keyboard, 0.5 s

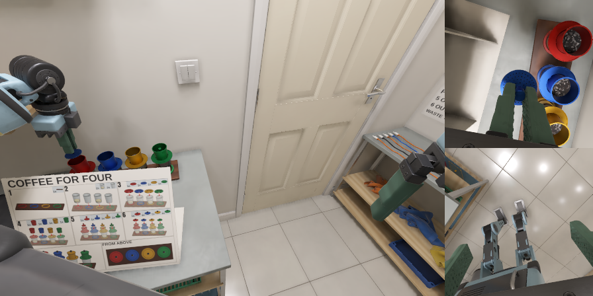R 254 205 101, 0 100 0, 92 0 -39, 110. L -447 341 409, -17 99 -4, -17 1 99, 11. Base. Head 15 40. Camera 619, 0 64 77, 100 0 0

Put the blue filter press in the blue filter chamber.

L> d3 f68 w83 q16 x11
